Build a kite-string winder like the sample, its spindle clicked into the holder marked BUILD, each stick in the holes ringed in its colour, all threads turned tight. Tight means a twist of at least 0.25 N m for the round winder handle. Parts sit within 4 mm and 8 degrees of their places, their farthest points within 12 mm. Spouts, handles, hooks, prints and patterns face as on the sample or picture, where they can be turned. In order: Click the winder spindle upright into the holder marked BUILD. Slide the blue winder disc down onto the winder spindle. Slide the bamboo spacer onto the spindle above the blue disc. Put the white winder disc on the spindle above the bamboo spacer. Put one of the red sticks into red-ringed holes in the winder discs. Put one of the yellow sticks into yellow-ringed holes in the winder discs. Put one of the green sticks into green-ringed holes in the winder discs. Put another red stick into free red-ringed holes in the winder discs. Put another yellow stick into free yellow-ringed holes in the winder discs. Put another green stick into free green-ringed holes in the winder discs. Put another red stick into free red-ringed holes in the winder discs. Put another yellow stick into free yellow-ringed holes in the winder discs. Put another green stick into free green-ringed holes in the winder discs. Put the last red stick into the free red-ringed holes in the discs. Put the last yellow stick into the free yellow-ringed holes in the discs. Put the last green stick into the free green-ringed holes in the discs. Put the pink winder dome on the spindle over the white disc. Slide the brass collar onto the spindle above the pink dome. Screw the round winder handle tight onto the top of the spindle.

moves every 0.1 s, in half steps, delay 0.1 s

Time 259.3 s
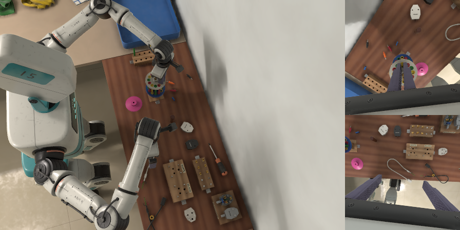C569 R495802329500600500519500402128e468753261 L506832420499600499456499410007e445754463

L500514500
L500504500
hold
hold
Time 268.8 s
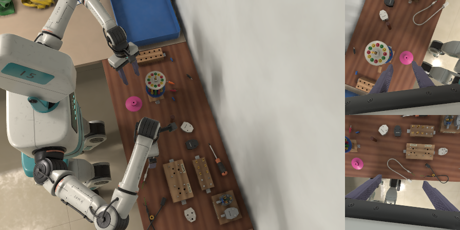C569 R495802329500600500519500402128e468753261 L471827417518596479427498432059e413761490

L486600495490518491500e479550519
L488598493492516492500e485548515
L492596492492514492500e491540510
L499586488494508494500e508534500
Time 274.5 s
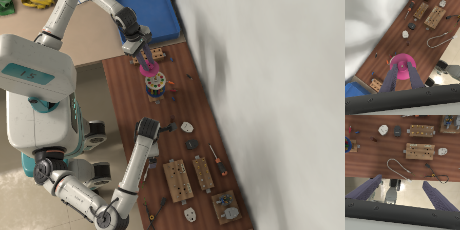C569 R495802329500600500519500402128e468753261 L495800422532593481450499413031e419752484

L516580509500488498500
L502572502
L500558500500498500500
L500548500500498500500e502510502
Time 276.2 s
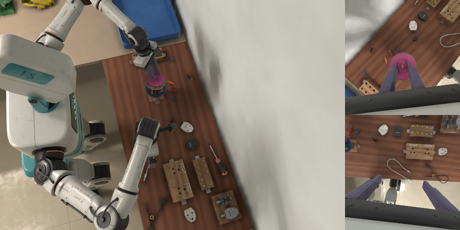C569 R495802329500600500519500402128e468753261 L499828424528594482457495410031e423760485

L496502492502500500500
L500506496504500494500
L502512502505500490500
L500520502500500494500
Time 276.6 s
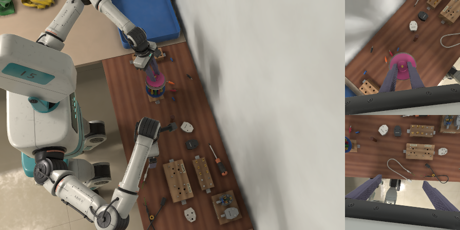C569 R495802329500600500519500402128e468753261 L499828424530594483457498410031e423760485

L500528502500500498500
hold
L500528502
hold
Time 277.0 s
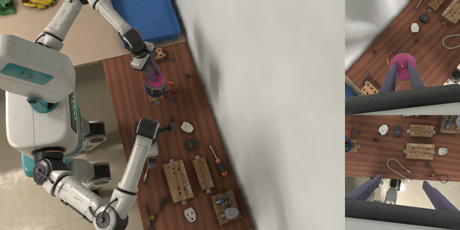C569 R494802329500600500519500402128e468753261 L499828424535592484457501410031e421761486

hold
hold
hold
hold
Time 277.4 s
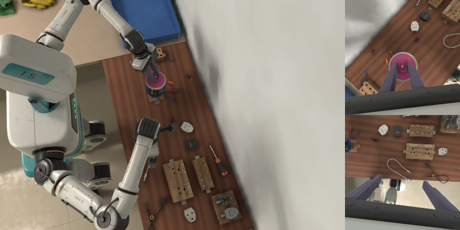C569 R495802329500600500519500402128e468753261 L499831424534593484457500410031e422762486

hold
R503514484500502504460 L500498500500500502520
R506530464500506506460e489516473 L498490502
R511550443499510510460e482528459 L494476504
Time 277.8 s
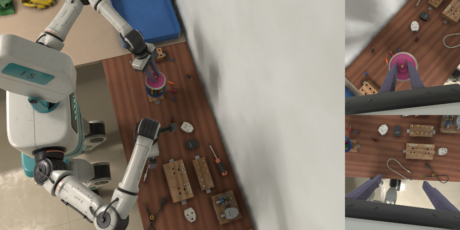C569 R495804326498600500518500402128e467755258 L499831424533593484457499410033e422761486

R512560427501512512460e477536453 L481464509
R515568419501514514460 L459460522502500504500
R515570417499514514461 L438462537506500508500
R515572417499514516500 L421478550507502514500
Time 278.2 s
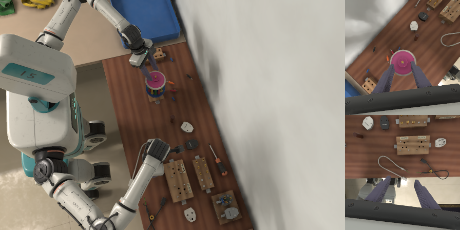C569 R498815313490600501510502400063e463761250 L495824427532593484457499410051e418760488

R515572415499514516500 L411494557509502519500e441504523
R515572415499516514500 L409502559509500521500
R515570417499514514500 L407502559509500521500
R515570417497514514500 L406502561511500521500
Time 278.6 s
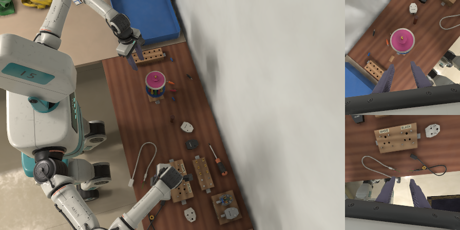C569 R501833292477597503497503400045e458771242 L474822440520598490457500410051e401763494

R517570417497514514500 L406502561511500521500
R515572417499514514500 L411502557509500521500
R512574423499514512500 L419500552509500519500
R503576444500510508500e506516504 L436500540507500514500
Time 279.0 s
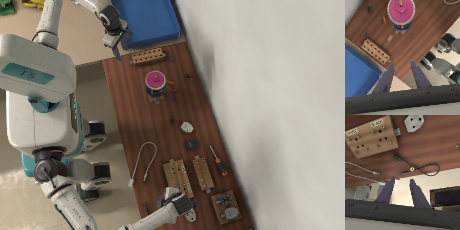C569 R504849274466594506486501401045e458777242 L455822452506600497457500410051e389769497

R494576470498506506500 L456502528505500510500
R489562489 L477502517
R488548499 L494500506502500504500
R492526502
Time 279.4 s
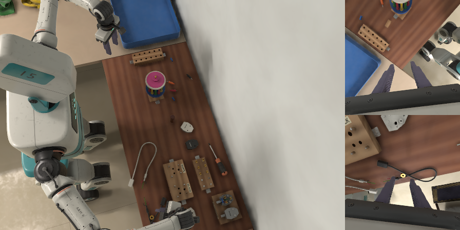C569 R503864268463593507482500402045e459781242 L447822457501600500457500410051e385772497

L500500500
hold
hold
R496512500
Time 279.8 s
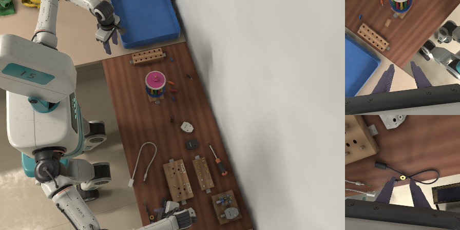C569 R502866268463593507482500402045e458781242 L447822457500600500457500410051e386771497

R490526501
R486534501
R488532501
R490526501
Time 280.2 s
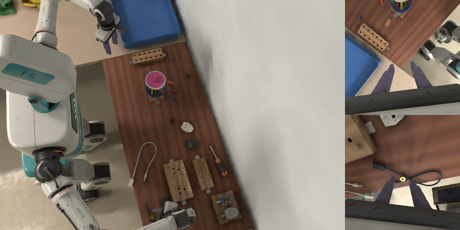C569 R500870268463593506482500402045e458782242 L447822457500600500457500410051e386771497

R492520502
R496512502
hold
hold
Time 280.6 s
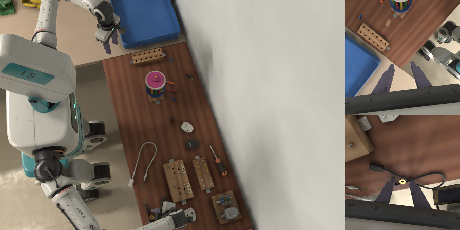C569 R499874268463593506482499402045e458784242 L447822457500600500457500410051e386771497

R498506500502500500460
R498506500502500500460
R498506500502500500460
hold
R498506502502500500460
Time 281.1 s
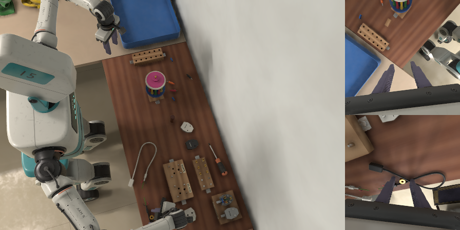C569 R499874268463593506482499402031e457784242 L447822457500600500457500410051e386771497

R500506504502500500479
hold
R498506500
hold
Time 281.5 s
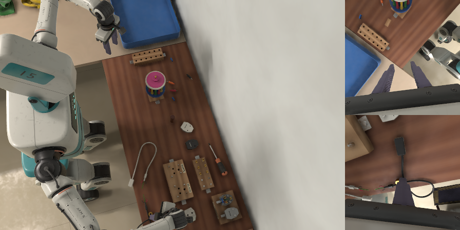C569 R499874268463593507482500402000e457784242 L447822457500600500457500410051e386771497

hold
R498506500500500500540
R498506500500500500540
R498506500500500500540
R498506500500500500540
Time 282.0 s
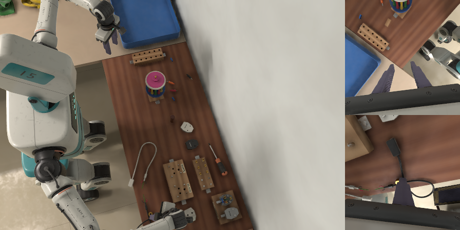C569 R499874268463593507482500402000e457784241 L447822457500600500457500410051e386771497

R498506498500500500540
R498506496500500500524
hold
hold
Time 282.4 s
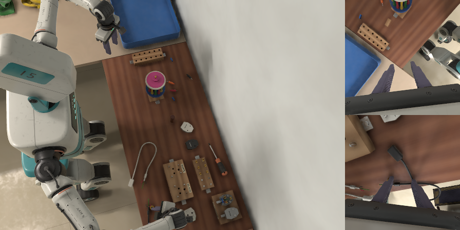C569 R499874269464593507482501402055e457784241 L447822458500600500457500410051e386771497

R498502496
R506482494
R516460493
R522448495
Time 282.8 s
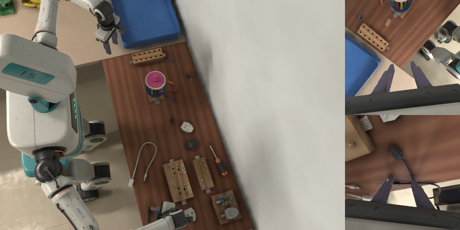C569 R500871268464593507482501402056e457783241 L447822457500600500457500410051e386772497

R520452497
R512470499
hold
hold
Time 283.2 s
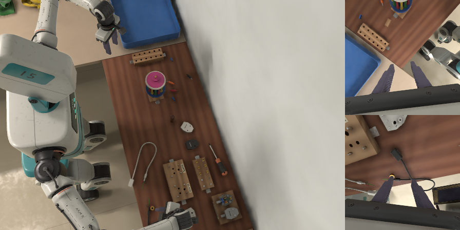C569 R503863267464593507482501402056e458781242 L447822457500600500457500410051e386771497

hold
hold
R505486514498500502490
R510474533
R507484546500500500500
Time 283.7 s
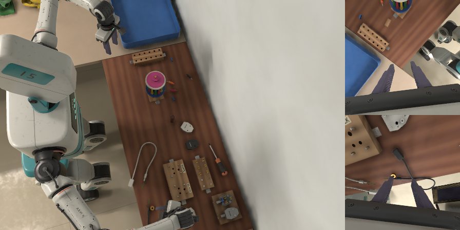C569 R504860271463593506482500402050e460780244 L447822457500600500457500410051e386771497

R499504548
R492524532
R489536513e502504500
R490528501
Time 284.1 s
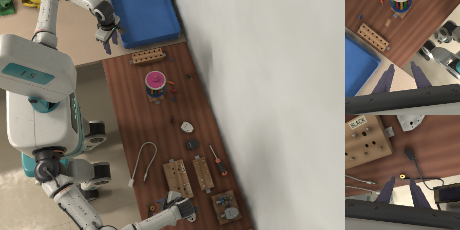C569 R503864278463593507482500402046e461781245 L447822457500600500457500410051e386771497

hold
R500500500
hold
R500502500
R496512502
R490524501
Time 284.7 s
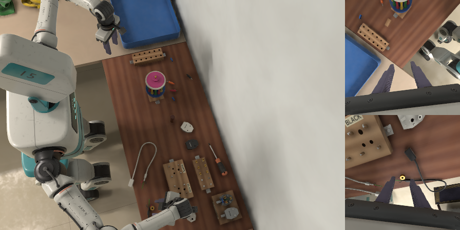C569 R502866278463593507482500402046e461781245 L447822457500600500457500410051e386771497

R486532501
R486532501
R488528501
R492522502
